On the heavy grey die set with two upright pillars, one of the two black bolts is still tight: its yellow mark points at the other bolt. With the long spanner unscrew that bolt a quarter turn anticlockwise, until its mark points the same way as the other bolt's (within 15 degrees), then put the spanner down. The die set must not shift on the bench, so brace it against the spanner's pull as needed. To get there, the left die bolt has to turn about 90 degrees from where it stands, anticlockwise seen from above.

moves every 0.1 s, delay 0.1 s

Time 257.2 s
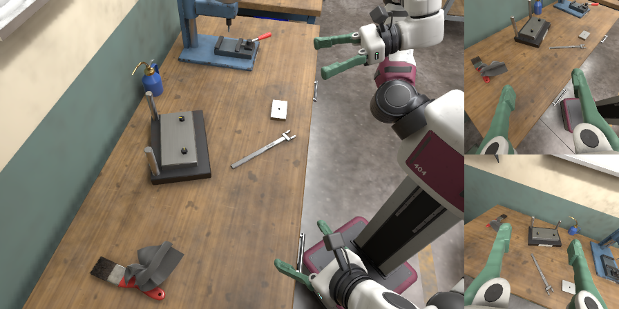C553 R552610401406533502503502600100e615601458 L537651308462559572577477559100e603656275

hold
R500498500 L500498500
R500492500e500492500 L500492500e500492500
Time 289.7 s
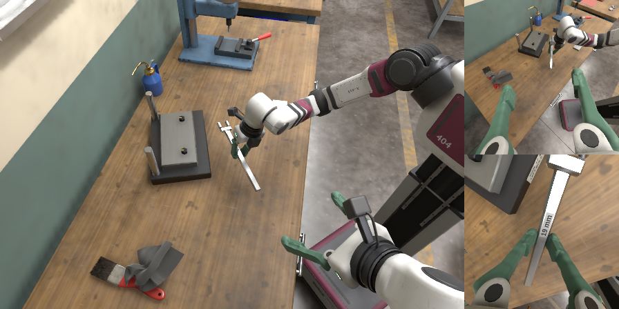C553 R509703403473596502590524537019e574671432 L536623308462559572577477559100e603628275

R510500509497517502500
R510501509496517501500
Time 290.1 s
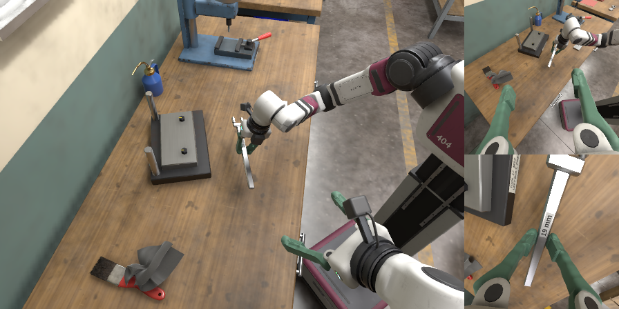C553 R513704407472596503596528510019e579671437 L536623308462559572577477559100e603628275

R510502509496517499500
R510502509496517499500
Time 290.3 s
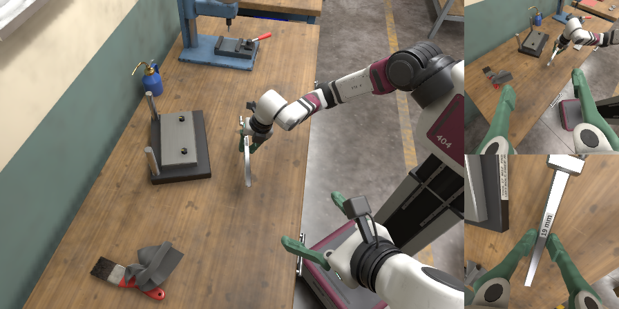C553 R516704409472596504596528496019e580670440 L536623308462559572577477559100e603628275

R511503509496517498500
R511503509496517497500
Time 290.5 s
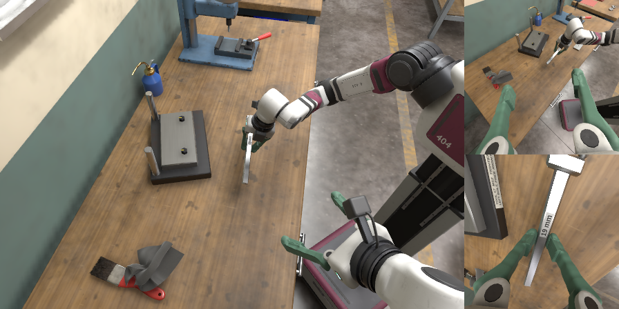C553 R518705412474596505595526482019e582669442 L536623308462559572577477559100e603628275

R510503508496517497500
R510504509496517496500
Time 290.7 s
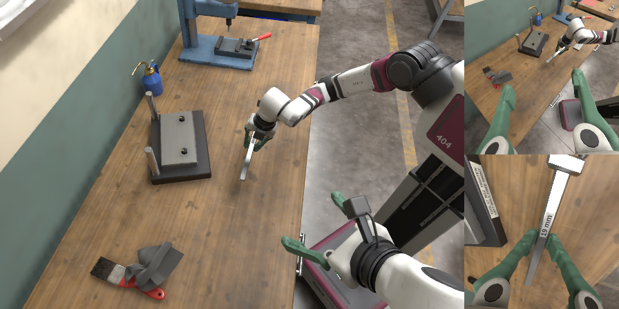C553 R521706414478597505591523465019e583667445 L536623308462559572577477559100e603628275

R510504509496516495500
R510504509497516495500
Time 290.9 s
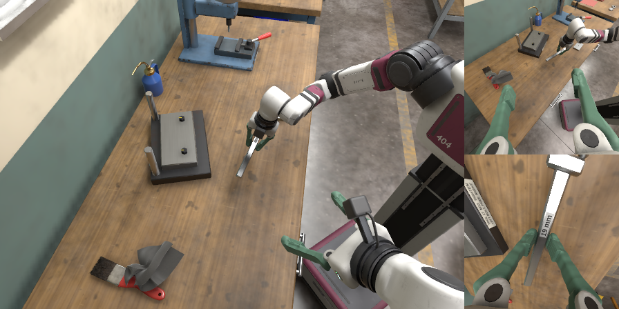C553 R522707416481598504588519456019e583665448 L536623308462559572577477559100e603628275

R510503508497517495500
R511503508497517495500
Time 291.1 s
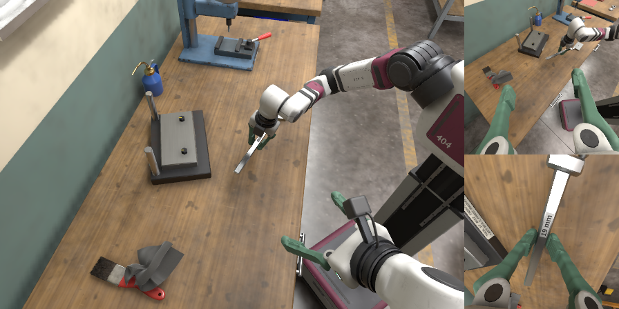C553 R524708417485599504582515445019e583663450 L536623308462559572577477559100e603628275

R511504508497516495500
R510504508497516494500
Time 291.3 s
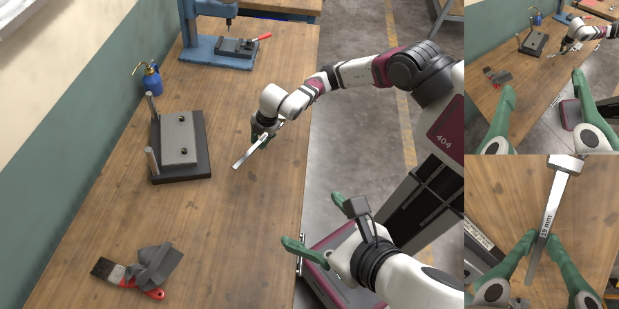C553 R527709419490599503574510434019e584661452 L536623308462559572577477559100e603628275

R509505508497515494500
R508508507498514495500
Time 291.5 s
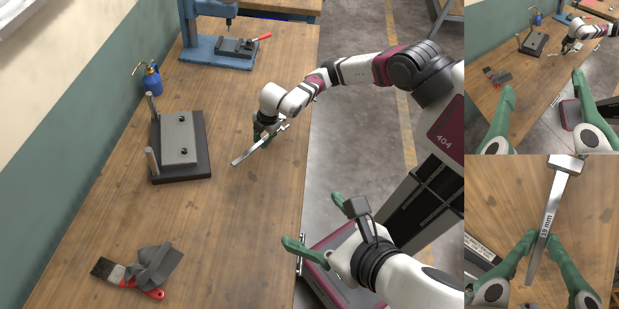C553 R529711421495600502566505425019e584659454 L537623308462559572577477559100e603628275

R506516505498510496500
R504522502499505498500
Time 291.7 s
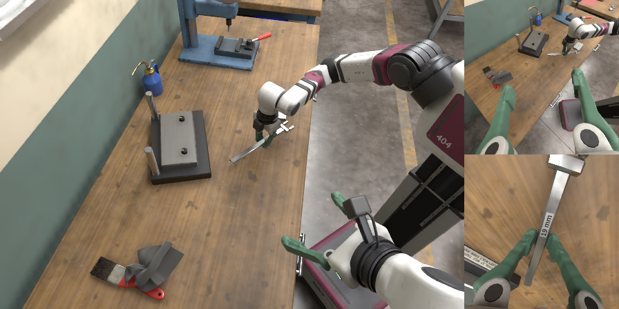C553 R530713423498600501558502419019e585660454 L536623308462559572577477559100e603628275

R502522500500502499500
R501519499
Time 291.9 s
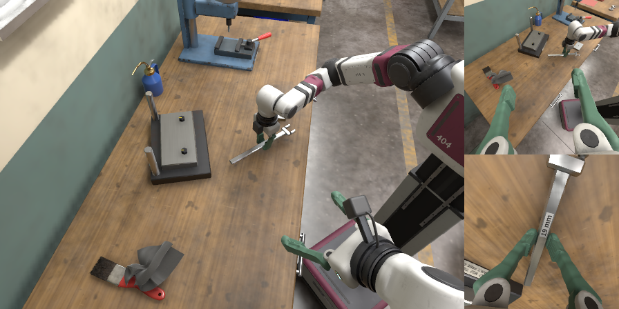C553 R531719423500600500556500417019e587664451 L536623308462559572577477559100e603628275

R501513500
R500506500
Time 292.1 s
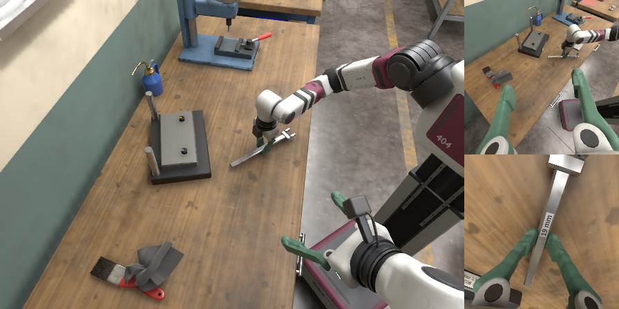C553 R531723423500600500555500417019e588667449 L536623308462559572577477559100e603628275

R500501500
hold
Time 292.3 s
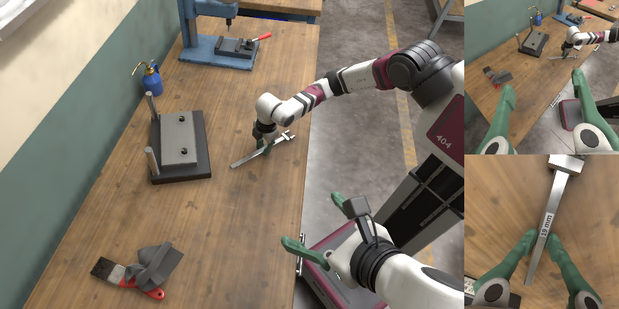C553 R531724423500600500556500417019e588667448 L536623308462559572577477559100e603628275

hold
R501500500500500500517
hold
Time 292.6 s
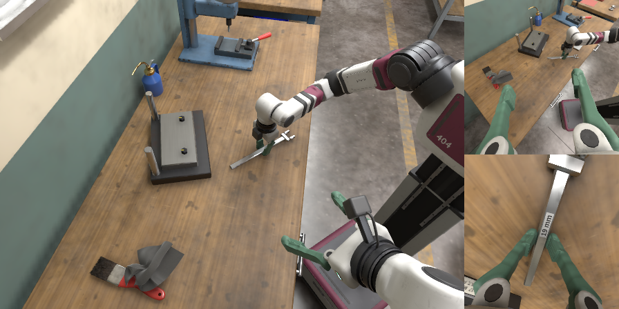C553 R531724423500600500556500417019e588667448 L536623308462559572577477559100e603628275

hold
hold
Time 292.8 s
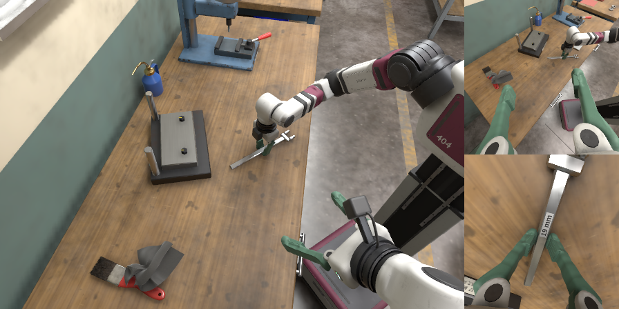C553 R531724423500600500556500417023e588667448 L537623308462559572577477559100e603628275

hold
hold
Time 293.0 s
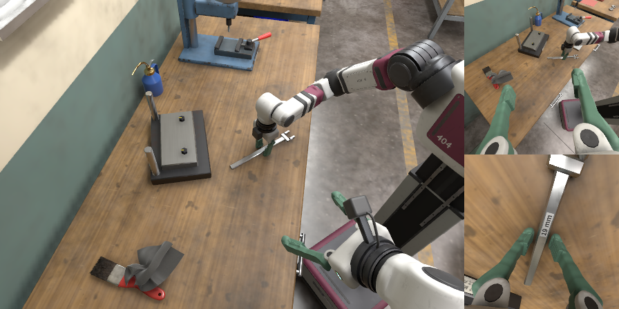C553 R531724423500600500556500417035e588667448 L537623308462559572577477559100e603628275

R501498498500500500507
R501494498
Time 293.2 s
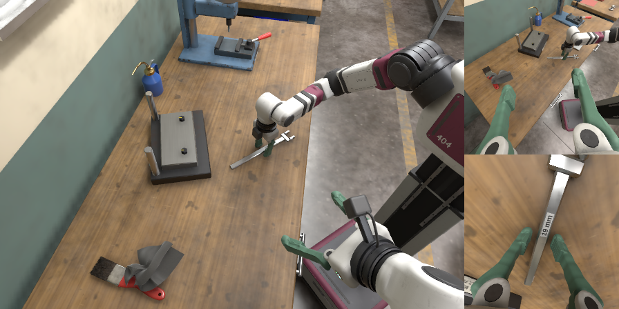C553 R531724423500600500556500417037e588667448 L537623308462559572577477559100e603628275

R501484500500501502518
R501474500501500504500
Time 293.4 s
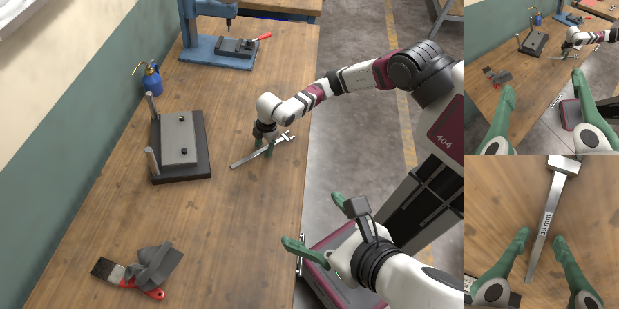C553 R531722423499600500555500417044e587665451 L537623307462559572577477559100e603628275

R504466500502500507531
R506459499504500512500
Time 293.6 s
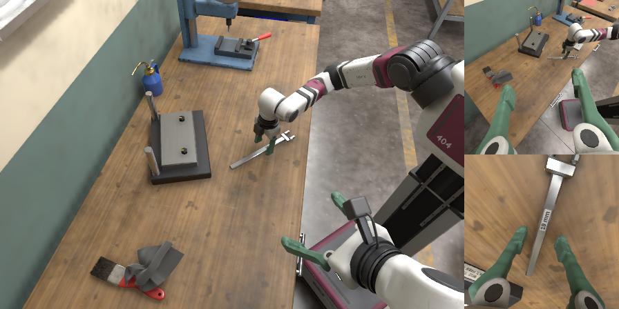C553 R531715423495600501555504417059e588659456 L536623308462559572577477559100e603628275

R508457498504500515531
R508458498504500515500
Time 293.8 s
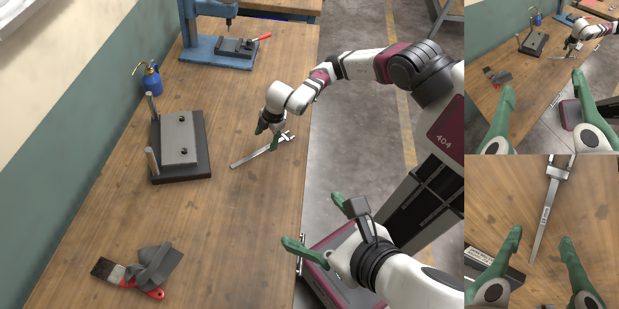C553 R533706422485599505554512417076e589651462 L536623308462559572577477559100e603628275

R507465497504500513519
R504476498503500509500
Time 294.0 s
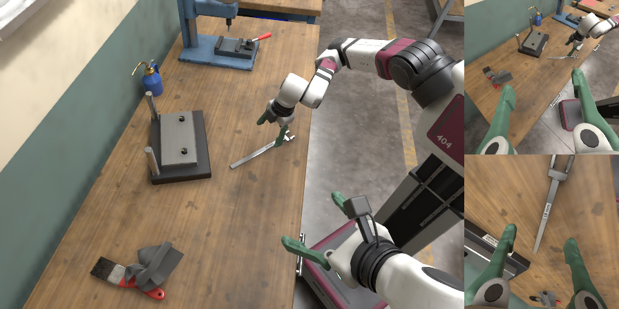C553 R535697422474596508553521418094e589644466 L537623308462559572577477559100e603628275

R501486499501500505500
R500495500500500502500
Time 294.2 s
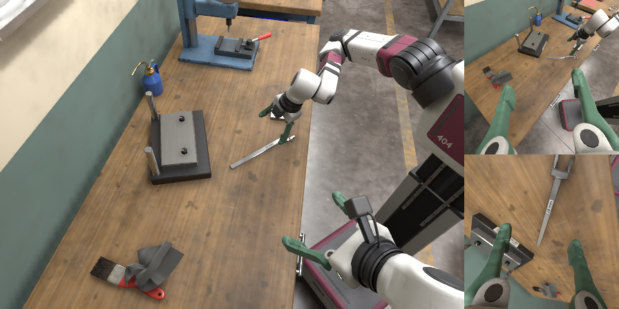C553 R536692422468594510551526418100e589639467 L537623308462559572577477559100e603628275

hold
hold
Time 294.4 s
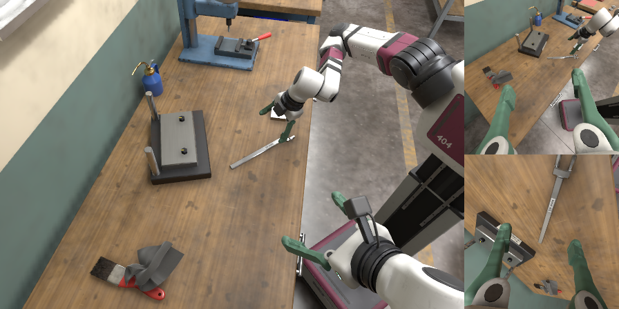C553 R536692422467594510551526418100e589639467 L536623308462559572577477559100e603628275

hold
hold
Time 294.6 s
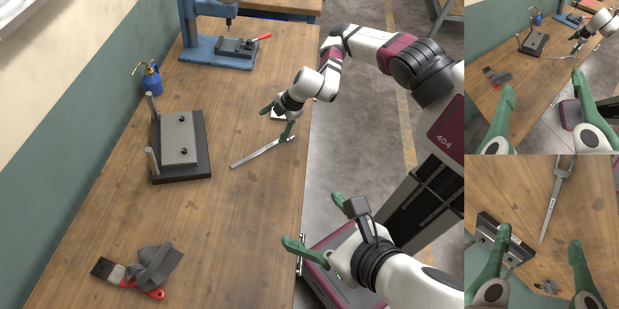C553 R536692422467594510551526418100e589639467 L537623308462559572577477559100e603628275

hold
hold
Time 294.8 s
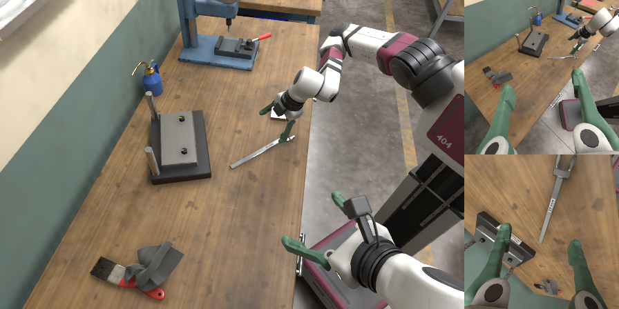C553 R536692422467594510551526418100e589639467 L537623308462559572577477559100e603628275

hold
hold
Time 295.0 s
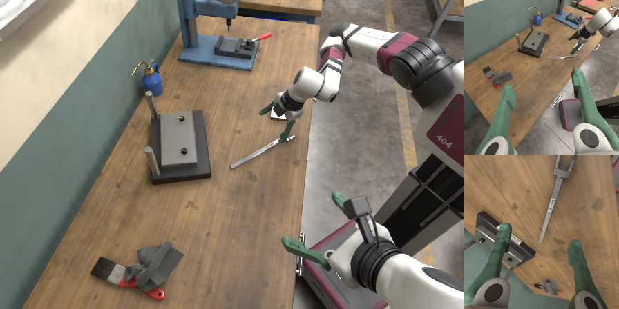C553 R536692422467594510551526418100e589639467 L537623308462559572577477559100e603628275

hold
hold
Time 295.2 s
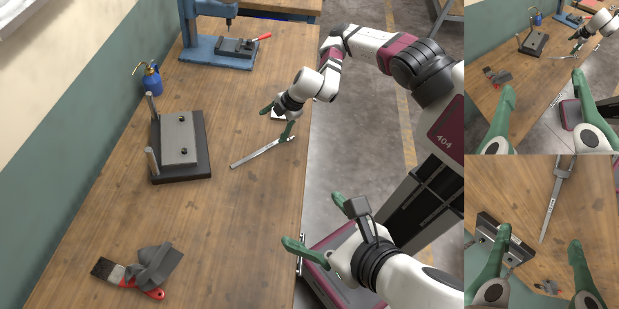C553 R536692422467594510551526418100e589639467 L537623308462559572577477559100e603628275

done
